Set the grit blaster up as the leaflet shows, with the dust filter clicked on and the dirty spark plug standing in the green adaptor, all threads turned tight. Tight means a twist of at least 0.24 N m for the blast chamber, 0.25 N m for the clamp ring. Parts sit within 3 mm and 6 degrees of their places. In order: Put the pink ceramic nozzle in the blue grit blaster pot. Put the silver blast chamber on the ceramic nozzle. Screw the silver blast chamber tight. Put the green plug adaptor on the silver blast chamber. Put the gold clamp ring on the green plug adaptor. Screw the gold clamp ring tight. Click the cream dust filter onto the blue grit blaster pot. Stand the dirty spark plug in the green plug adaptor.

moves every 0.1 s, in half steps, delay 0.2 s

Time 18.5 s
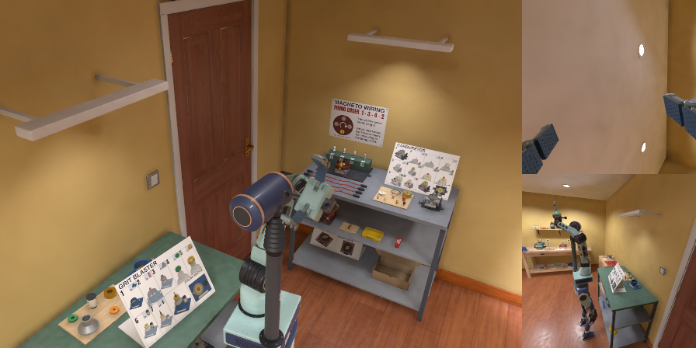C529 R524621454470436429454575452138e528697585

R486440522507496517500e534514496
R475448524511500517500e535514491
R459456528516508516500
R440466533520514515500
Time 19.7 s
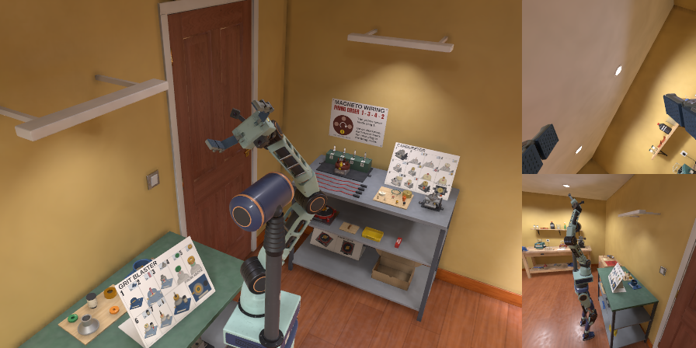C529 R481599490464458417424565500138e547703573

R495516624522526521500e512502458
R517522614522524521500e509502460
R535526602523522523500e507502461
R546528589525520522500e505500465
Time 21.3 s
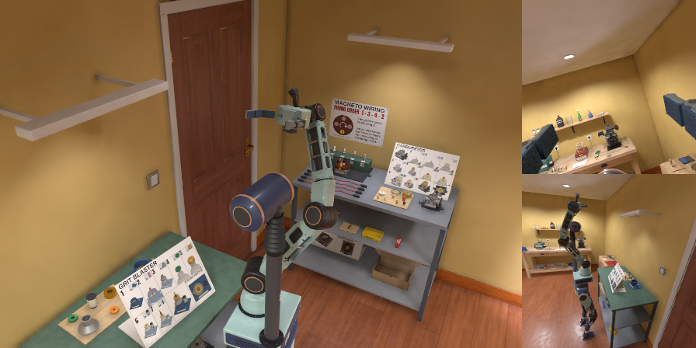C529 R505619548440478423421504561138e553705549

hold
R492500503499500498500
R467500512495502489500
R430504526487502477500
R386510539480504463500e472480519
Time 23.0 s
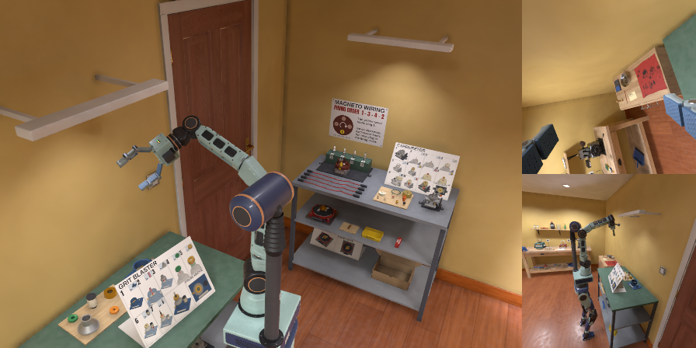C529 R386688568429554454534583544138e505688560

R525594505518508444500
R527574515515506451500e442510508
R527556518512506458500e450510515
R526544524510508464500e456510518
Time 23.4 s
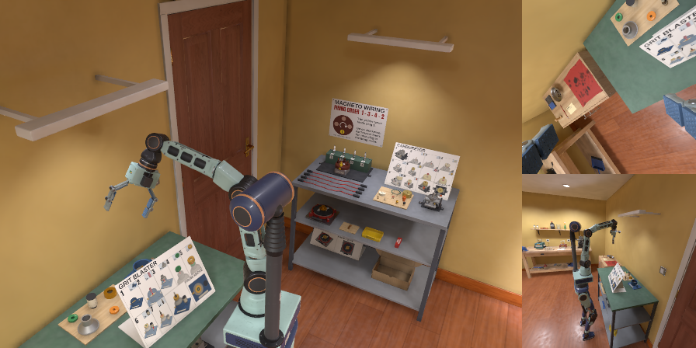C529 R383719566462587470572549549138e488688558

R520532518508508473500e466508514
R515520514507506481500e475506510
R508510509502502489500
hold
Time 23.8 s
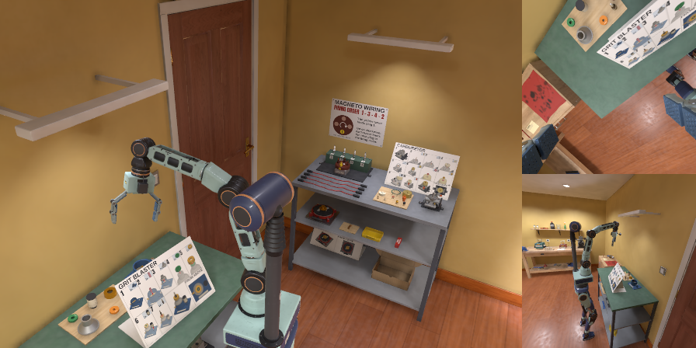C529 R388729570485597479585524548138e479690561

R500502500
hold
hold
R489516512503502501460
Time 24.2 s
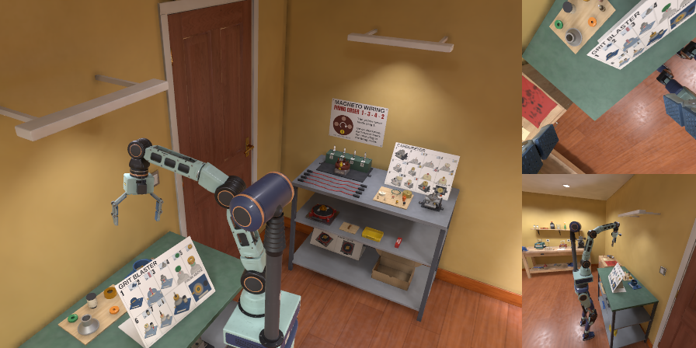C529 R389731571489597480586519547138e477691562

R476536526507504500460
R463558537510506500460
R453572544510508500460
R450576548510508500460
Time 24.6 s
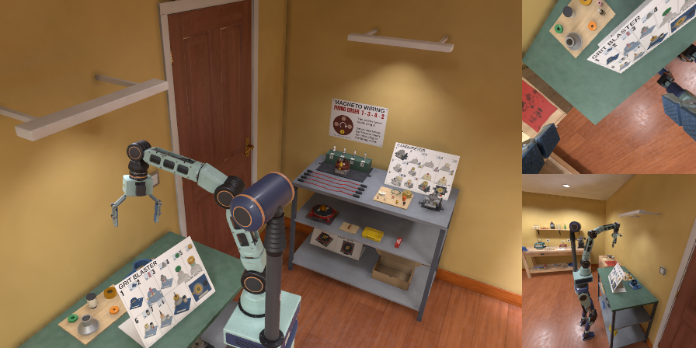C529 R387734573489598482587518546131e476691562

R450580551511508502460
R450580551512508504460
R453578549513508501464
R455582548513510501500
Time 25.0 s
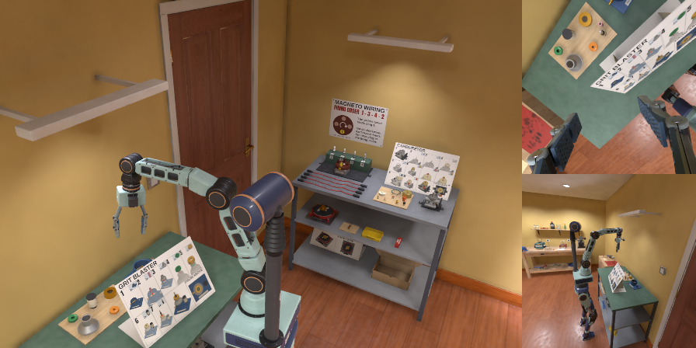C529 R376751584488599490589515543076e468694565

R455584548513510501500
R457586546513508501500
R457586544513508501500
R459590542513508501500
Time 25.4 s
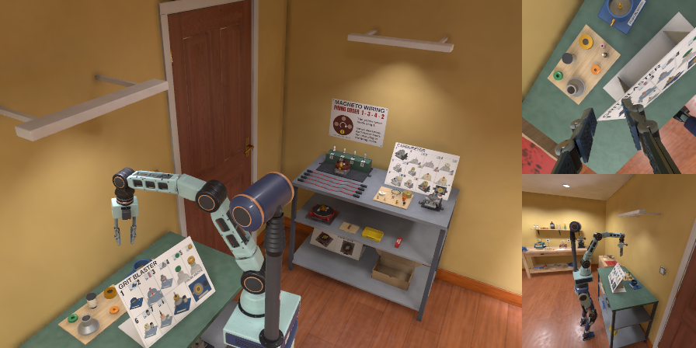C529 R366770594488599500592511538040e458699567

R462588543513508501500
R463588542513508501500
R463592542513508501500
R466592540513510501500
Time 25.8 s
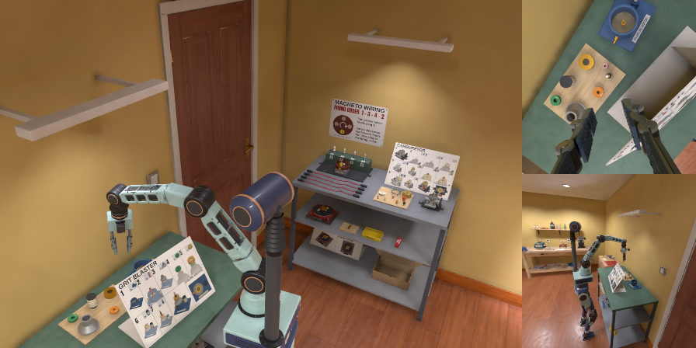C529 R357789604489599510594507533040e448706569

R468594539513510501500
R469594536513508501500
R473594535512508499500
R475594534512508499500
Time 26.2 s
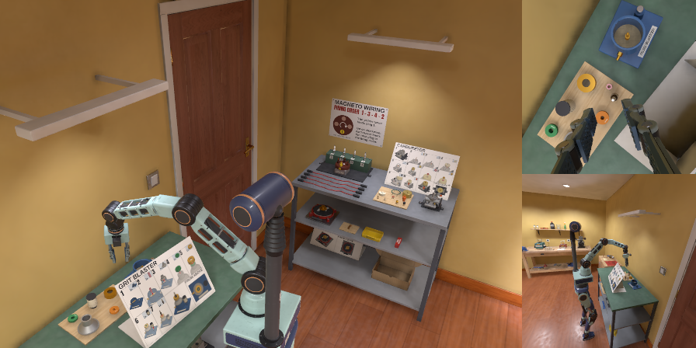C529 R350810613491598520596504527040e436716570

R475592531512506499500
R480574523510506500500
R487552516507504503500
R494524509504502502500
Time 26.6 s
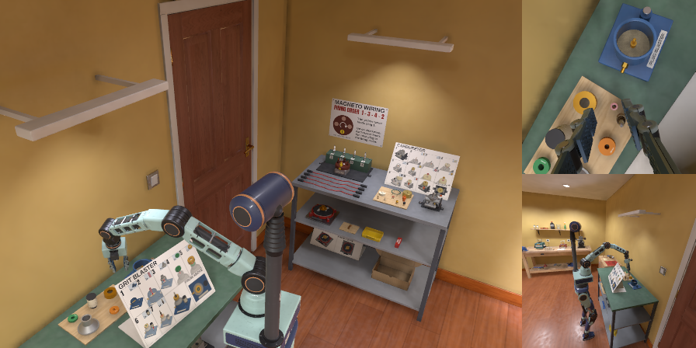C529 R345830621494596528598500522040e425730571

hold
hold
hold
R505518497
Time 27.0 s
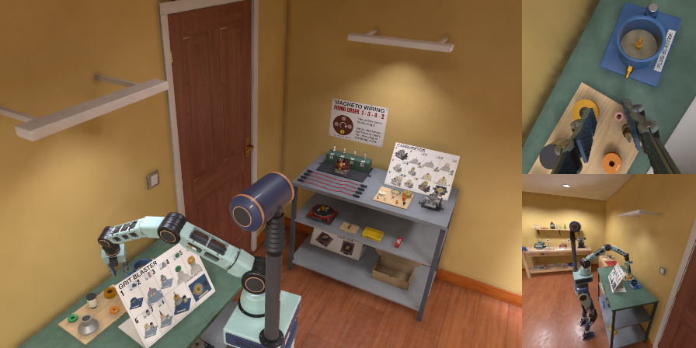C529 R343838623494595531598500520040e422736571

R507538493
R509556489
R511564488
R509560489
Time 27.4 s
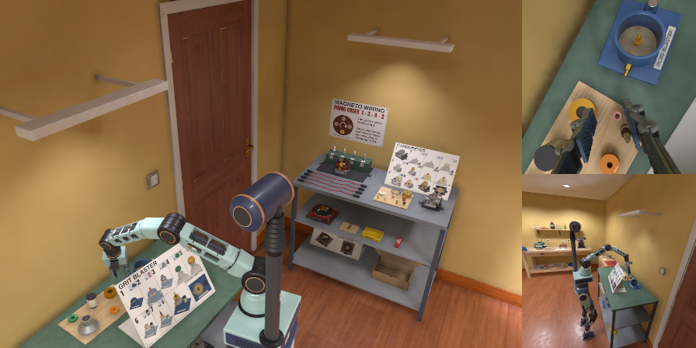C529 R344842622494595531598500520040e421736570

R505550494
R502542499
R500542500
R500536500
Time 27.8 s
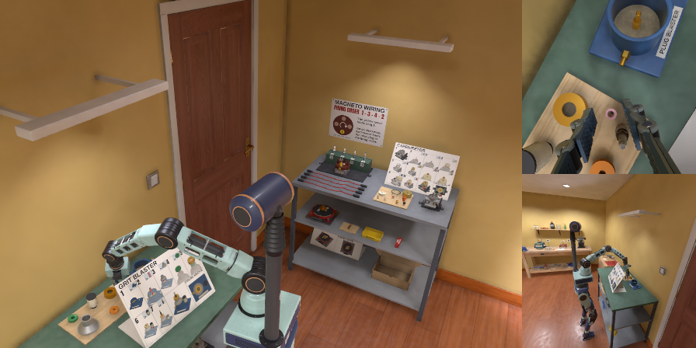C529 R346854620494595531598500520040e419741569

R500530500
R500516500
hold
hold
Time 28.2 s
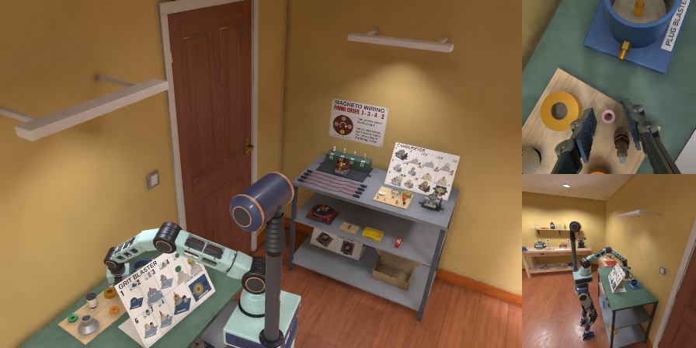C529 R346862620494595531598500520040e417746569

R500498500500500500460
R500500500
hold
hold
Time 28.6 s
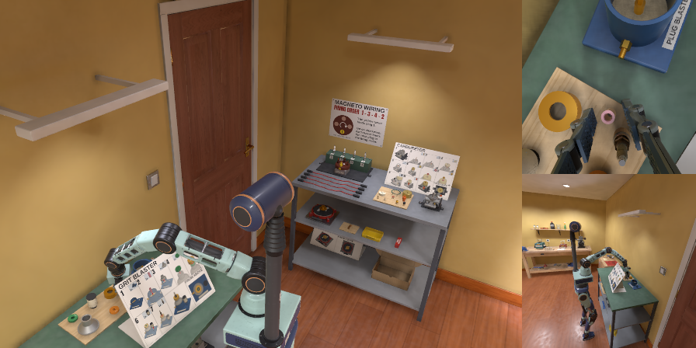C529 R346863620494595531598500520040e417746569

hold
hold
R500496500
R500480500
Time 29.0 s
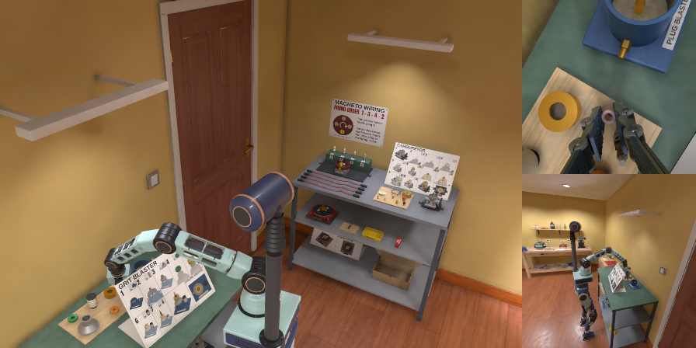C529 R346863620494595531598500520016e417746569

R500464500
R500456500
R500458500
R500474500
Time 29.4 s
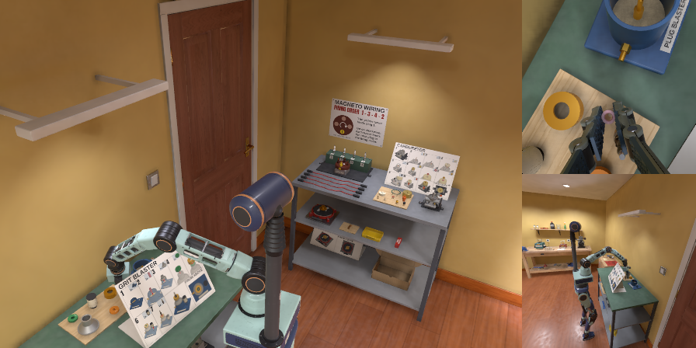C529 R346859620494595531598500520015e418744569

R500490500
hold
hold
R501486502500494500500
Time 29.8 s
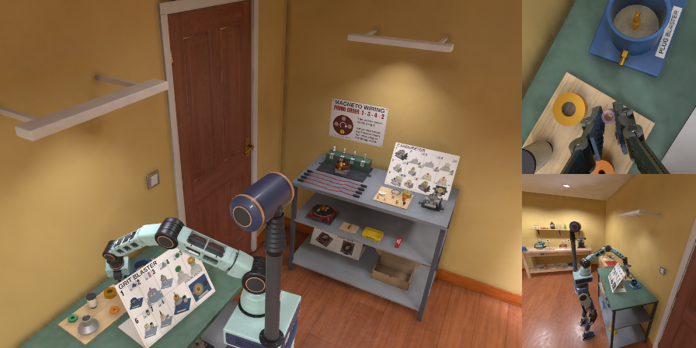C529 R346853620494595531598500520015e419740569

R502470506500486500500
R506456520500476500500
R512456533500470500500
R518466548500468500500
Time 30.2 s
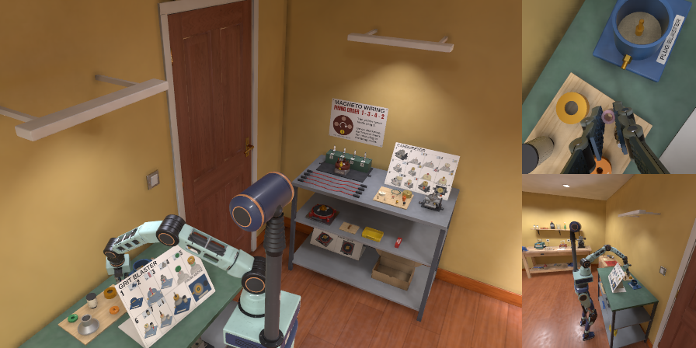C529 R346849621491595531596500528015e421737569

R522476560500468500500
R523482566500466500500
R524486568501466502500
R526488567501468502500
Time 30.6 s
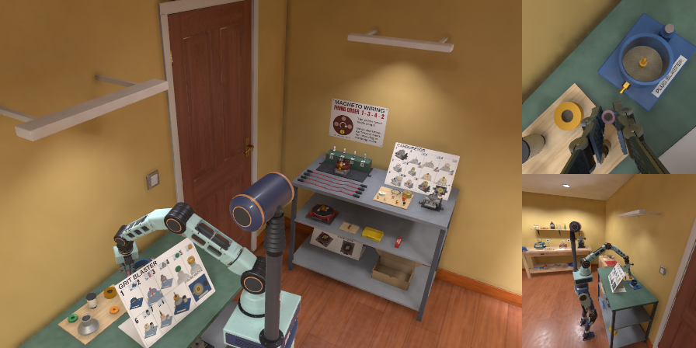C529 R350842632484595528586500550015e427729578

R523488566501466502500
R522490565500468500500
R522494560500470500500
R518498548501476502500
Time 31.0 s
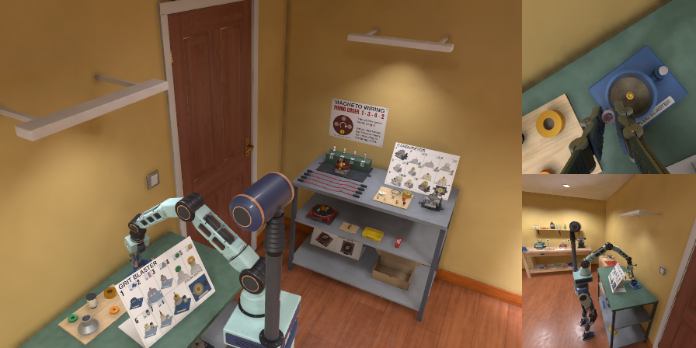C529 R355839647476594523571500571015e436726592

R514500534501482502500
R507500517
hold
hold
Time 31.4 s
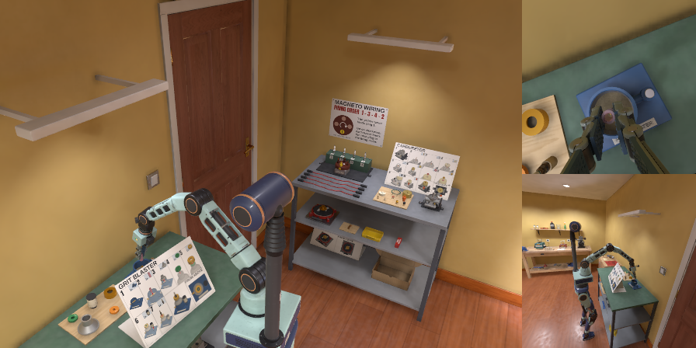C529 R359839656473594519558500581015e442727602

hold
R499514496
R498528494e494514509
R497536495
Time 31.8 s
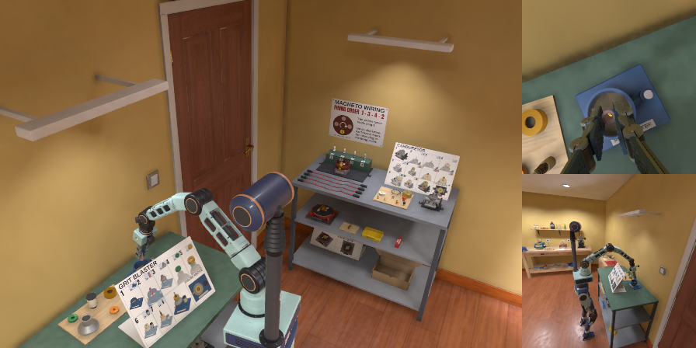C529 R359839656472594519558500581015e442727603

R499532498
R500526500
R502524499500498500500
R500522500
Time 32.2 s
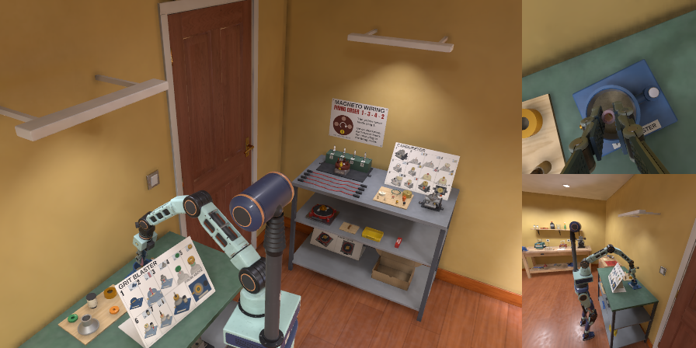C529 R358846655473594519558500581015e441731604

R500520500
R500520500
R500518500
R500510500
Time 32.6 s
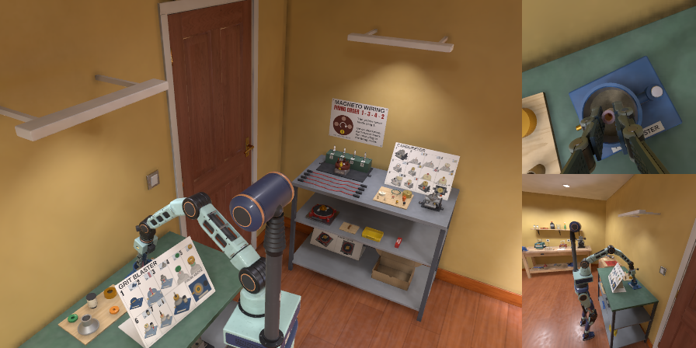C529 R358851655472594519557500582015e440733605

hold
hold
R500500500500500500517
hold
hold
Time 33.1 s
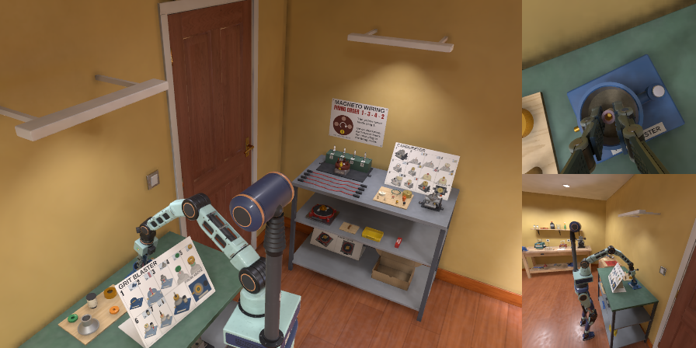C529 R358853655472594519558500582015e439735606

hold
R500496500
R500478500
R501454497
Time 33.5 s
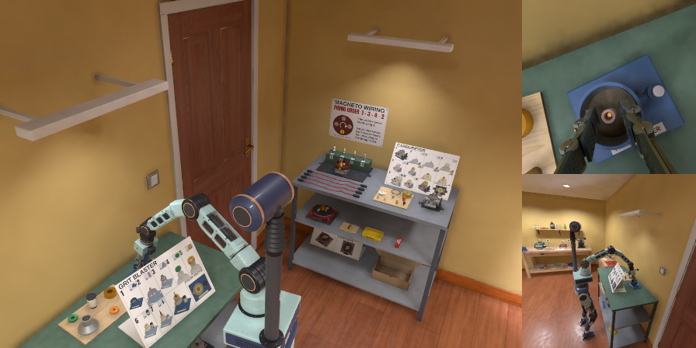C529 R358853655472594519558500582033e439735606

R497428492
R492414481500498500500
R479424454500494500500
R466442429502490499500
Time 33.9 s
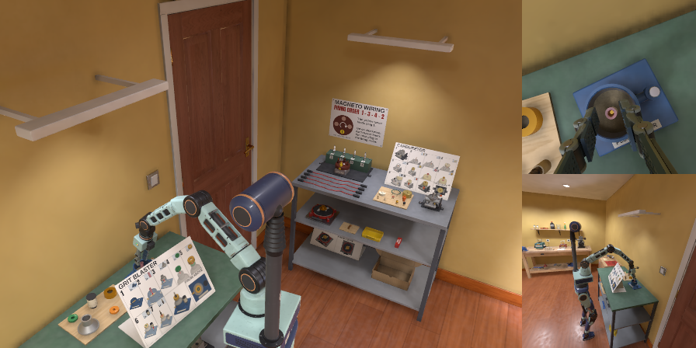C529 R358843654472594519558500582033e441729604

R458462413503490501500
R457474408501490502500
R456478407501490502500
R456482407500492500500
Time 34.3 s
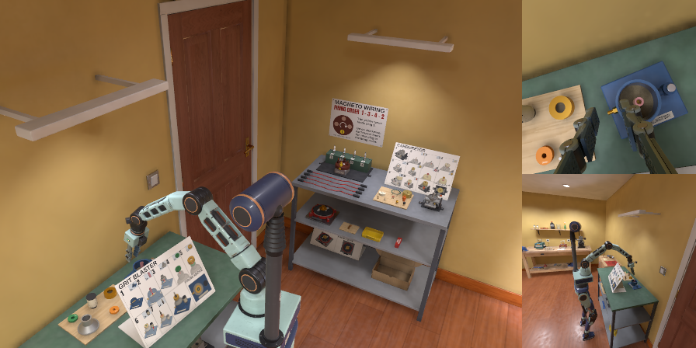C529 R352830641471594519552499585033e442721595

R454484403498490501500
R455484405501490502538
R456486407501490502500
R455486405499490503500
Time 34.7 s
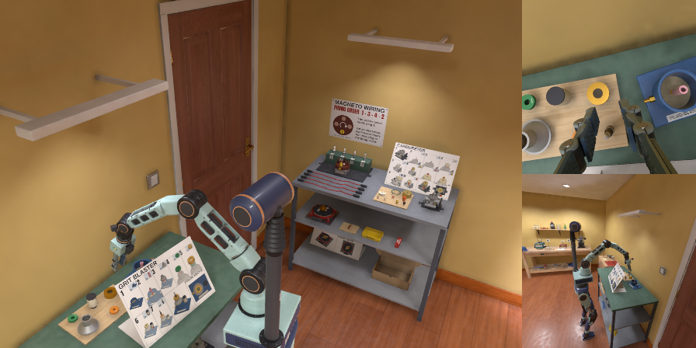C529 R342825620469593517546500589033e439719585

R454488403499490503500
R457490404501490502500
R457494404501490502500
R456500407501490502500
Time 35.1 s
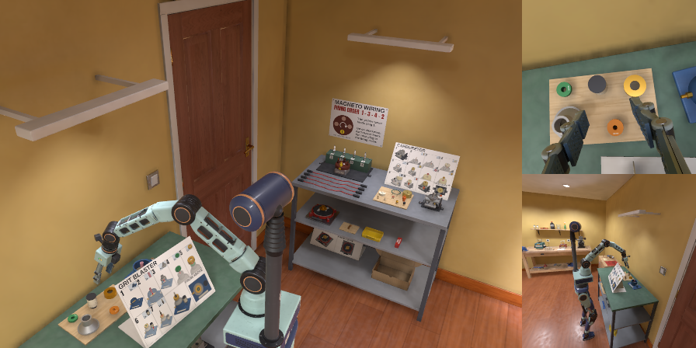C529 R332822599466593515540500592069e435719575

R460524416499490503500
R466552429499490503500
R478578457
R490588485499496503500
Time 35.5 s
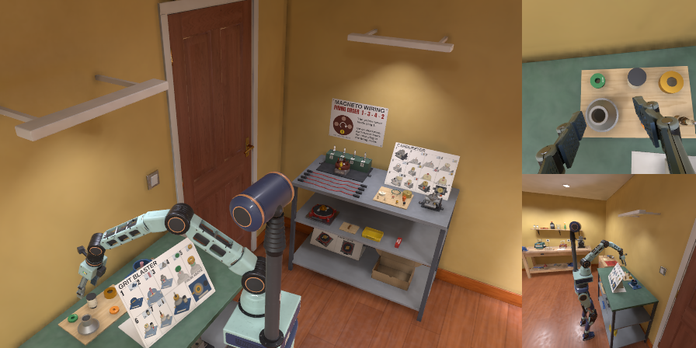C529 R323823579464592513533499595071e429724566

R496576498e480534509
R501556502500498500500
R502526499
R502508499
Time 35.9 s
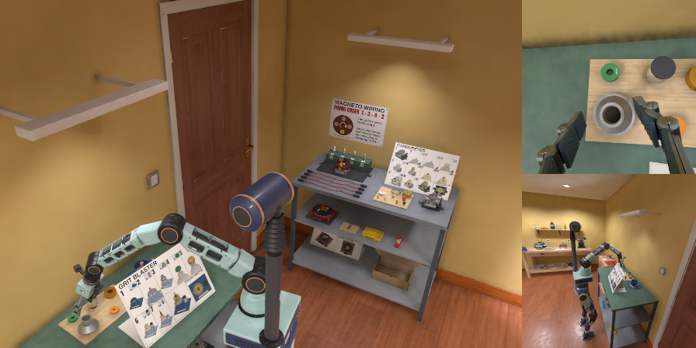C529 R320841573463592512529499596071e423733564

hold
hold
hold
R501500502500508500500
